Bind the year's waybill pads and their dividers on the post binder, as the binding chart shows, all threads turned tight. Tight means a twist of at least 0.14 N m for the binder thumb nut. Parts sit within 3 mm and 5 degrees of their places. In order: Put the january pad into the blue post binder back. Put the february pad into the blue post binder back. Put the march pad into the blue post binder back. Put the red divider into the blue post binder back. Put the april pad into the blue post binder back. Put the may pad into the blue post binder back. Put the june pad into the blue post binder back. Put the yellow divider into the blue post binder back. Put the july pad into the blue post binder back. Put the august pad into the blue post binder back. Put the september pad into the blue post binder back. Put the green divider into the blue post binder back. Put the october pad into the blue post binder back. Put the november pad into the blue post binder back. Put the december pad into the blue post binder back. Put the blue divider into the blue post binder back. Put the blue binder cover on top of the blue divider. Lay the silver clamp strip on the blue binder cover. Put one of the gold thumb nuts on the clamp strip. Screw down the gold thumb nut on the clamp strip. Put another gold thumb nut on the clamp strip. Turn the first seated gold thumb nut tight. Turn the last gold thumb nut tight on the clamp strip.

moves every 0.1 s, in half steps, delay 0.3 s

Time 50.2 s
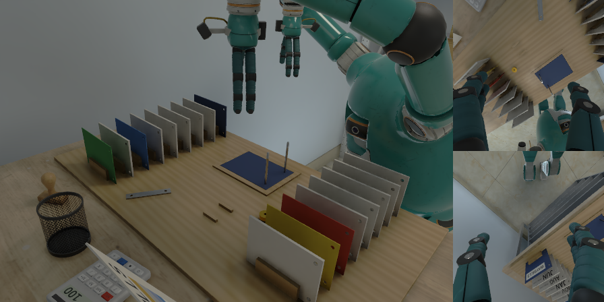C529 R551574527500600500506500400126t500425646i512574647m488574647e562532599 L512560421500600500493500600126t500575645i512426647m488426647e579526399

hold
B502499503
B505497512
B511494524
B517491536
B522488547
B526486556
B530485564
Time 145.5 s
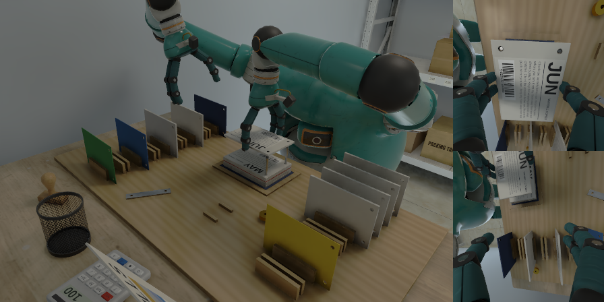C529 R485576474534594497427525436116t500433646i512566647m488566647e457551544 L528601454501600501429501430099t500559646i512442647m488442647e571545392

L500502502
hold
hold
hold
L498512500
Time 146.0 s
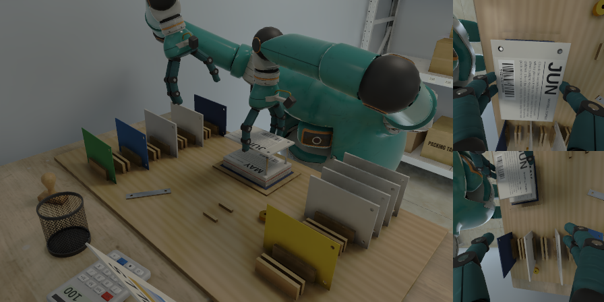C529 R485576474534594497427525436116t500433646i512566647m488566647e457551544 L528602454501600501429501430099t500559646i512442647m488442647e571545392

L498528500
L500540500
L500542500
L500540500
L500536500t500484501i500512501m500513501
L500526500t500495501i500504501m500504501
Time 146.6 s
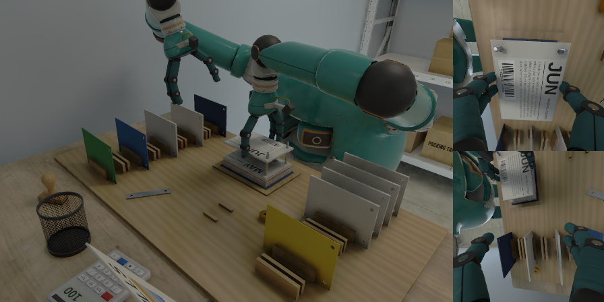C529 R485576474534594497427525436116t500433646i512566647m488566647e457551544 L528608454501600501429501430099t500559646i512442647m488442647e569549391

L500516500t500501500i500499500m500499500
Lt500502500i500498500m500498500
Lt500503500i500497500m500497500
Lt500504500i500496500m500496500
Lt500506500i500494500m500494500
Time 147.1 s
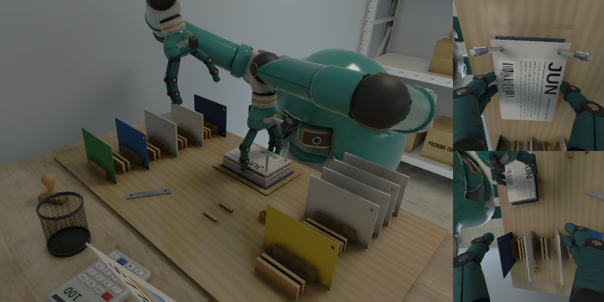C529 R485576474534594497427525436116t500433646i512566647m488566647e457551544 L528616454501600501429501430102t500560646i512441647m488441647e568552390

Li500496500
hold
L500496500
L500484500
L500468500
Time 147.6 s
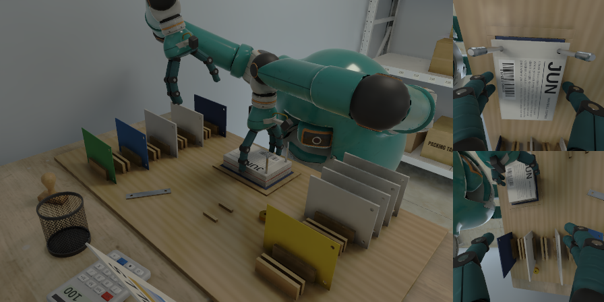C529 R485576474534594497427525436116t500433646i512566647m488566647e457551544 L528615454501600501429501430116t500567646i512434647m488434647e568552390

L500450500
L500434496t500495500i500503500m500504500
L505416482
L510410463t500490499i500509499m500509499
L514428435502500502500t500490499i500510499m500511499
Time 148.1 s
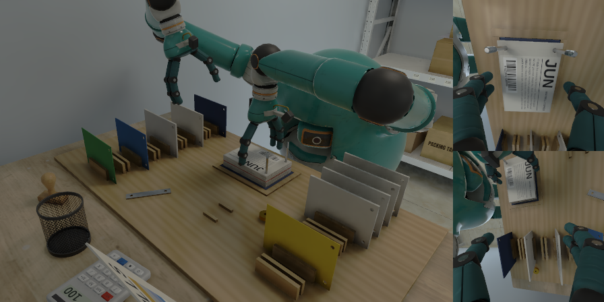C529 R485576474534594497427525436116t500433646i512566647m488566647e457551544 L528607454501600501429501430116t500568646i512434647m488434647e570547391

L518454411504500504500i500510500m500511500e577498459
L523480394504500504500t500494500i500511500m500512500
L525498390502500504500t500495500i500512500m500513500
L523504390502500504500t500494500i500511500m500512500
L523504390502500504500t500493500i500512500m500512500
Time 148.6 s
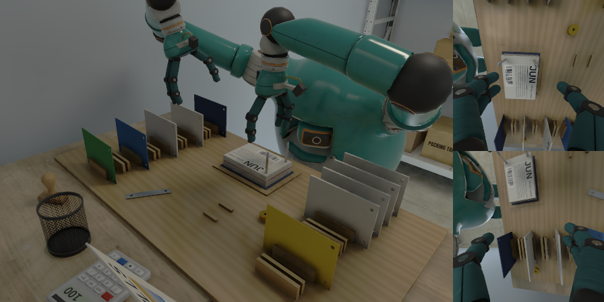C529 R485576474534594497427525436116t500433646i512566647m488566647e457552544 L531589438498600503429501430090t500555645i512447647m488448647e588544383

L523504392504498504500t500492500i500512500m500512500
L523504392504498504500t500491500i500512500m500512500
L523504390502500504500t500491500i500512500m500512500
L523502390502500504500t500488500i500512500m500512500e558512494
L523502392502500504500t500488500i500513500m500512500
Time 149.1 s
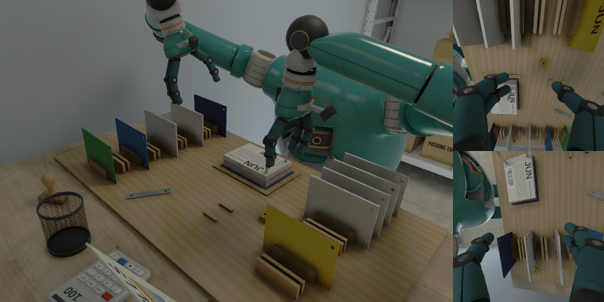C529 R485576474534594497427525436116t500433646i512566647m488566647e457551544 L537589407494600508429501429063t500545645i512464647m488466647e609553375

L523504392502500506500t500488500i500511500m500505500
L523504392502500506500t500488500i500506500m500505500
L521502400502498504500t500488500i500504500m500503500
L517502425502498502500t500498499i500503499m500503499
L509502453500500502500t500499500i500501500m500501500
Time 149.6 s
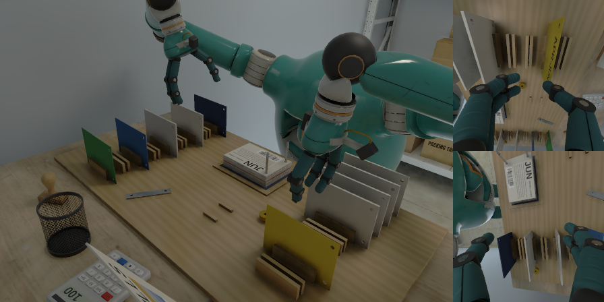C529 R485576474534594497427525436116t500433646i512566647m488566647e457551544 L543590377490599511429501429031t500529645i512481647m488480647e621557373

L505502480t500498500i500502500m500502500
Lt500490498i500506498m500506498
Lt500500501i500499500m500501500
Lt500499500i500500499m500501500
Lt500501501i500497501m500497501
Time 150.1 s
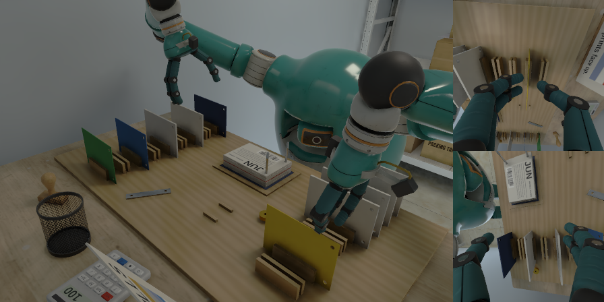C529 R485576474534594497427525436116t500433646i512566647m488566647e457551544 L546591363488598513430500429020t500521645i512484647m488484646e622558373

hold
hold
Li500499500
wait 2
R511498491496498506500 L496522500
R525498480491498517500 L494544502
R538496469488496525500 L498550500
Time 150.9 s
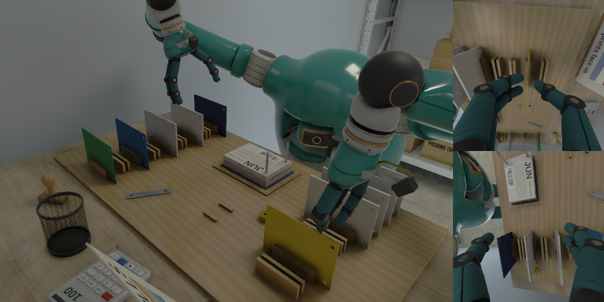C529 R485576474534594497427525436116t500433646i512566647m488566647e457551544 L546591363488598512430500429017t500518645i512484646m488484646e622558373

R545496461484496529500 L500544500t500496500i500504500m500504500
R549496459482496533500 L500532500t500495500
R551496458482494533500 L500516500i500505500m500505500
R551496456482494533500 L500506500t500495500i500505500m500505500
R549496457480494533500e523462448 L500502500t500495500i500505500m500505500
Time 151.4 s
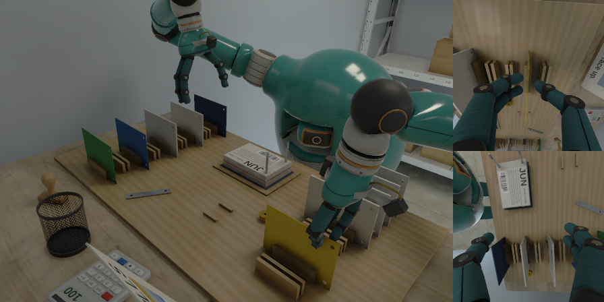C529 R494575467515598488426503433116t500433646i512566647m488566647e458546536 L545601363488598512430500429014t500516645i512485646m488485646e624562372

R549496459480494533500 Lt500495500i500505500m500505500
R549496459482494531500 Lt500495500i500505500m500505500
R549498459482494531500 Lt500497500i500502500m500502500
R549498459482496533500 Lt500491496i500506497m500506497
R549498459482496533500 Lt500483490i500513493m500513493
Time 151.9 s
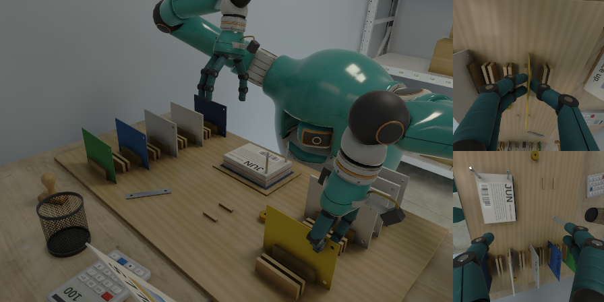C529 R507574454485594471435468431116t500433646i512566647m488566647e465536520 L545603363488598512430500429001t500509646i512492647m488492647e624562372

R549498457482494533500 L500496500t500477485i500518490m500518490
R549498459482494533500 L498478502t500478486e494486502
R545498461482494531500 L494454506t500478487i500518491m500518491
R534498472488496523500e552474462 L481430519
R519500485493498513500 L466414532
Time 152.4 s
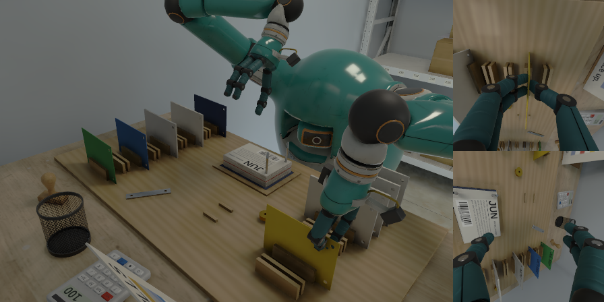C529 R519573442458579455453439436116t500433646i512566647m488566647e480527501 L545602363488598513430500429000t500507644i512493646m488493646e624561372

R508500493496498504500 L457408541
L455412547502500498500
L464430559509500491500e443452520
L475454568519498487500e454444525
L489478571527498482500e465466518
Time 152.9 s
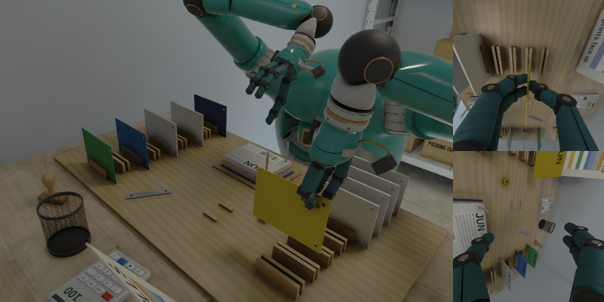C529 R526573436448568448465428440116t500433646i512566647m488566647e487523495 L538581371488598513430500429000t500506644i512494646m488493646e611553375

L499500568531498478500e471484512
L502510566533498478500e474494506
L500510566533496478500
L499508568533496478500
L493506569533496480500
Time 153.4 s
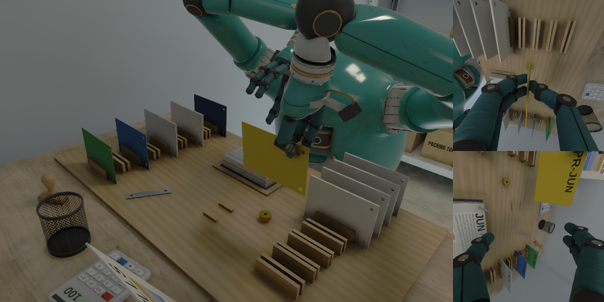C529 R526573436449568448465428440116t500433646i512566647m488566647e487523495 L534573390503594533433527431000t500506644i512493646m488493646e601544379

L485502571533496482500
L477500570533496484500
L476496556527496488500
L479494540520494493500
R500500500 L487496521512496497500
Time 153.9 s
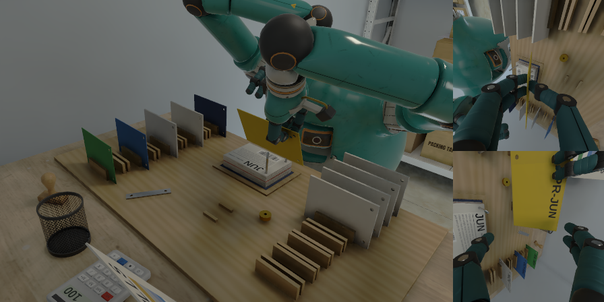C529 R526573436449568448465428440116t500433646i512566647m488566647e487523495 L533574410519578560444559442000t500506644i512493646m488493646e593549379

hold
hold
hold
hold
hold
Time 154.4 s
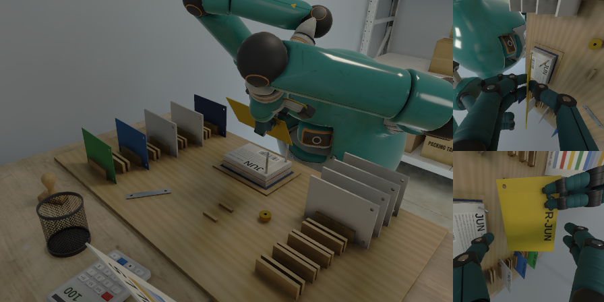C529 R526573436449568448465428440116t500433646i512566647m488566647e487523495 L529573417521568570449568448000t500506644i512493646m488493646e590551379

hold
R495512488492500505500
R491524479485498511500
R486526475489498509500
R485522479t500504500i500496500m500496500
R489512489t500512500i500488500m500488500 L500500500
R496502496m500488500
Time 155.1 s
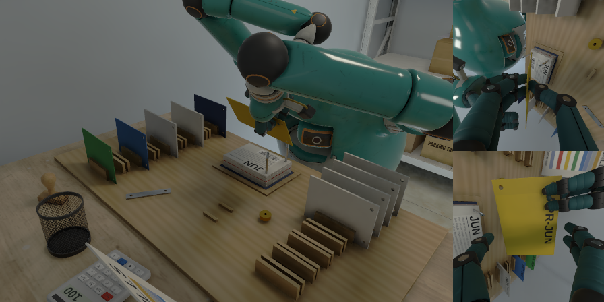C529 R524576433446562443469423445116t500433646i512566647m488566647e487525492 L529573417520569570449568448000t500506644i512493646m488493646e590551379

R498500500t500504500i500501500m500500501
Rt500502501i500499501m500499501
Rt500508502i500494501m500494501
Rt500511502i500489501m500489501
Ri500491501m500491501
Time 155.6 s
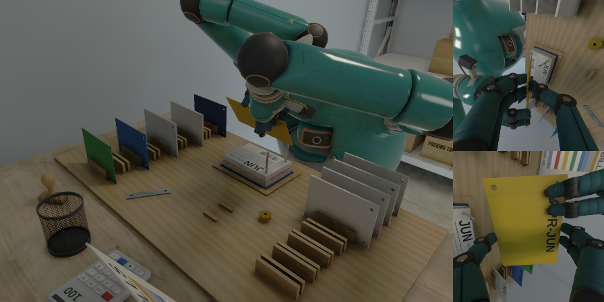C529 R522578431446562443470422445103t500440645i512560647m488560647e486526492 L529573417520569570449568448000t500506644i512493646m488494646e590551379

Rt500514501i500489501m500489501
hold
Ri500489501m500489501
Lt500484491i500514493m500514493
Lt500494497i500505498m500505498
L500500498t500501500i500499500m500499500
L500498498t500502500i500498500m500498500
L500498498t500503500i500497500m500497500
L497492492t500504500i500496500m500496500
R500500502500500498500 L501486484t500507500i500493500m500493500
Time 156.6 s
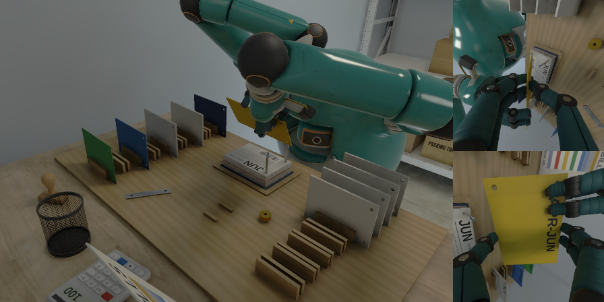C529 R522578431446562443469422445100t500441646i512558647m488558647e486526492 L529573417520569570449568448000t500508645i512492646m488492646e590551379

R499506512507502491500 L522486474495498510500
R498516522515504485500 L550492467491496521500t500505500
R500522532521506479500 L578510473488496529500
R499526538524508472500 L595530483486494533500e649506482
R497526538524508470500 L602538491486494535500i500499500m500499500e664512497
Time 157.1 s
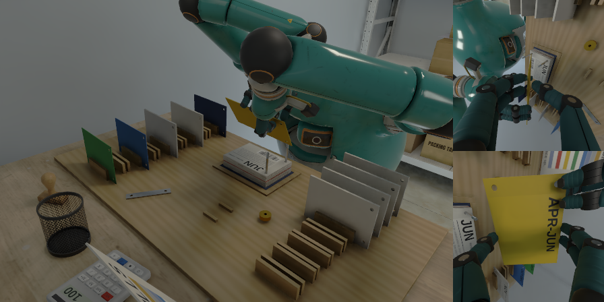C529 R522579433448566446465426443100t500441646i512558647m488558647e484527493 L532570412516571568445564446013t500516645i512485646m488485646e597549378

R495528540524506472500 L604538493486494535500e665518515
R495528540526506472500 L604538493486494535500
R495528540526508472500 L604538493486496535500
R495530540526508472500 L604538493486496533500
R495528540526506470500 L602538491486494533500
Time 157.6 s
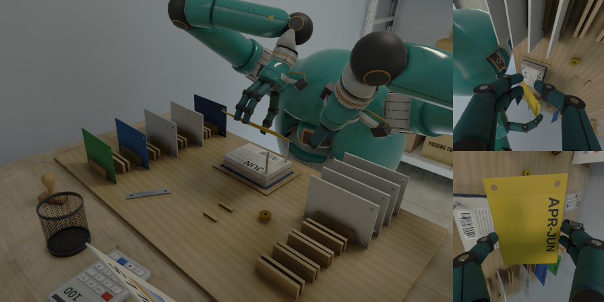C529 R522587444465587465446451432100t500441646i512558647m488558647e475534499 L557579408487580559433537436016t500517645i512484646m488484646e642554379

R495528538526506470500 L598536493486494533500e634526617
R494528536524508472500 L588532494488496529500
R496524530521506479500 L554520496493498519500
R496516522515504485500e485516517 L518508499
R497508510507502491500e493504513
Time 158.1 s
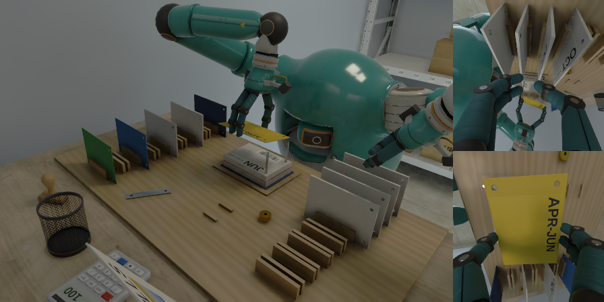C529 R521595455490599490432485428100t500441646i512558647m488558647e465543505 L584589406458578547429505429017t500517645i512483646m488484646e680560407

R498504502
hold
hold
hold
hold
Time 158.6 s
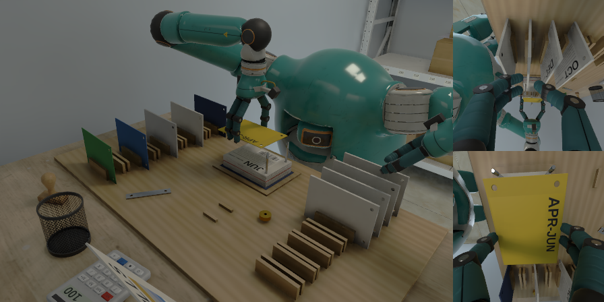C529 R520598460499600499429499429100t500441646i512558647m488558647e463545508 L588591405454576545430500429017t500517645i512483646m488484646e682561410

hold
R515502487502500500500 L500520500
R528504476504500500500 L498542500
R523506480 L500550500
R507508491 L500544500t500497500i500503500m500503500
R500508500 L500530502i500504500m500504500
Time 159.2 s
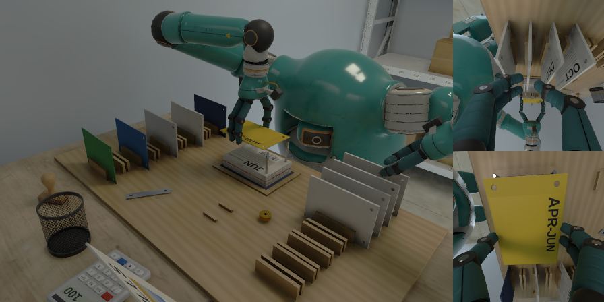C529 R524599457499600500429500429100t500441646i512558647m488558647e465545503 L588595406454576545430500429017t500517645i512483646m488484646e682561410

R498508502 L500516502t500496500i500504500m500504500
R498506500 L500506500t500496500i500504500m500504500
L500502498i500504500m500504500
R500502500 Lt500496500i500504500m500504500
R500502500 Li500505500m500504500
